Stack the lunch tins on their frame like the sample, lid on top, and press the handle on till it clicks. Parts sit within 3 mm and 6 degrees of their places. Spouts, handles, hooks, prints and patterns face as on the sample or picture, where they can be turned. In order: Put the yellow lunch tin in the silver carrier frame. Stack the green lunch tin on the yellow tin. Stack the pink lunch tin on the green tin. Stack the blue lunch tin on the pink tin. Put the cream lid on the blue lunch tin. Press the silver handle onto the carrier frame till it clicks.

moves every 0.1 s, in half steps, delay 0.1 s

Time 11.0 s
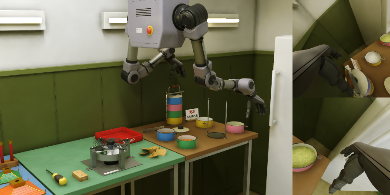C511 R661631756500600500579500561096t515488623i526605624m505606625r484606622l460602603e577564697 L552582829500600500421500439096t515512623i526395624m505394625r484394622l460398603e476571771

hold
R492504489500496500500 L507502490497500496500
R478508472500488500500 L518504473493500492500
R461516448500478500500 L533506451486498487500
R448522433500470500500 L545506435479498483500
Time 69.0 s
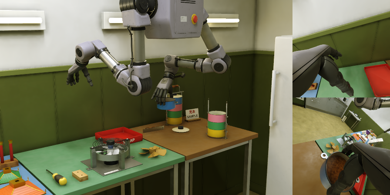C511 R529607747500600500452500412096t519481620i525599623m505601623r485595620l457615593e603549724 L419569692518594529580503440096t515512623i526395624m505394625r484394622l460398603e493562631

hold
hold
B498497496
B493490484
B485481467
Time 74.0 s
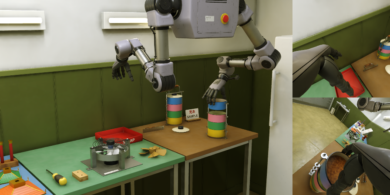C511 R606611757497600498428497430096t519481620i525598623m505601623r485595620l457615593e665543712 L473569733527594521553503415096t515512623i526395624m505394625r484394622l460398603e521562650

R500538500
R500538500
R502526501
R500512500
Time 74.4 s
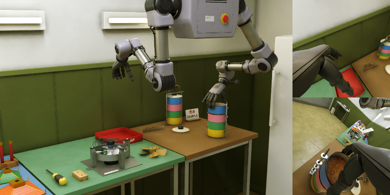C511 R606618757497600498428497430096t519481620i525598623m505601623r485595620l457615593e660546711 L473569733527594521553503415096t515512623i526395624m505394625r484394622l460398603e521562650

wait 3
Rt499503501i500496501m500497500r500496500
Rt499500500i500499500m500499500r500499500
Rt500499500i500501500m500501500r500501500l500501499
R500496500t500499500
R500482500t500500499i500501500m500501500r500501500l500502498
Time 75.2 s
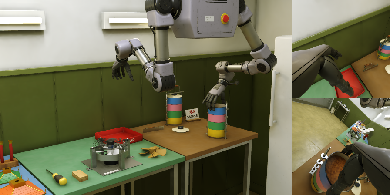C511 R606618757497600498428497430096t519479619i525600623m505602623r485596620l457616593e659547710 L473569733527594521553503415096t515512623i526395624m505394625r484394622l460398603e521562650

R500466500t500500499i500501500m500501500r500501500
R500460500t500496498i500504500m500505500r500505500l499505494
R500466500t498492497i501507501m500510499r499510501l498507492
R500480500t498491494i501510498m500513495r499514497
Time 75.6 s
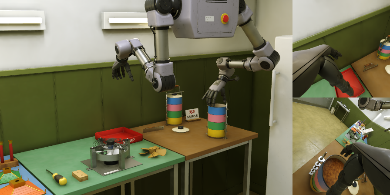C511 R606611757498600499428497430096t519477617i526603623m505605623r484600620l457617591e663544711 L473569733527594521553503415096t515512623i526395624m505394625r484394622l460398603e521562649

Rt497491493i501511495m500511494r498516494
Rt498493494i501510494m500507496l499504495
Rt498495495m500503499
R497496501t499501501i500498502m500499501r500498502l501497503
